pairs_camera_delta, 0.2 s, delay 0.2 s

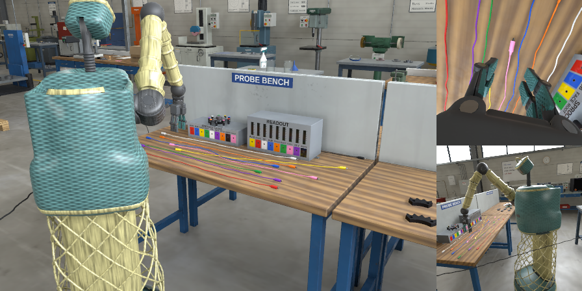R -237 -105 2370, -4 93 35, 59 -27 76, 56. Base. Camera 774, -2 -95 -32

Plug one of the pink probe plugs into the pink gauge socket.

position x=-25 y=+47 z=+34 rotation rx=+0.6 ry=-7.2 rz=-1.7 grip=-1 | base forward=+0 left=+0 turn_left=+0.0
